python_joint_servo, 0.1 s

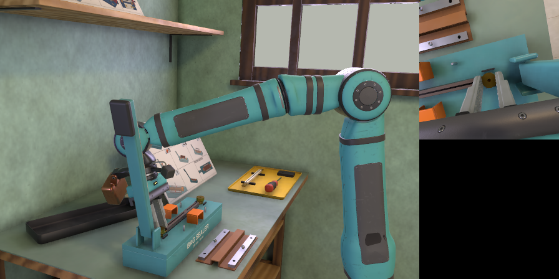R joints -39 3 105 7 89 23, 472 367 889, -30 -9 -95, -26 97 -1, 22. Camera -184 1004 1305, 61 -77 -21, -78 -63 3
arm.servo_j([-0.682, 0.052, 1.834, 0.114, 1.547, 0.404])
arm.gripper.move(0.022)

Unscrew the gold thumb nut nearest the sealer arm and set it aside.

arm.servo_j([-0.698, 0.062, 1.826, 0.075, 1.556, 0.251])
arm.gripper.move(0.000)
